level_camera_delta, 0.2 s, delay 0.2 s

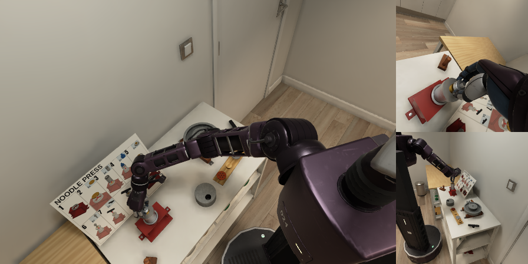R -270 903 303, 0 100 1, -33 1 -94, 19, tips 13 24 104, 20 55 105, 5 55 105, -9 34 54, -18 33 48. Base. Camera 1097, -5 80 59, 100 7 0

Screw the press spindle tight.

R500501499499607500485t502519494i498490497m500492497r500500498l501500498 B500500500
